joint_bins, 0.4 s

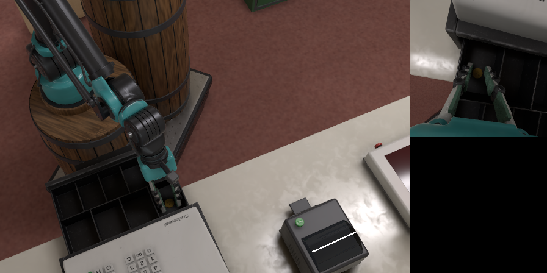R joints -63 9 129 -8 66 -161, 505 461 46, 30 30 -91, 71 -71 0, 31. Camera 881 722 1226, -44 -18 -88, -37 93 -1

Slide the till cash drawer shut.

128 106 90 128 128 128 68
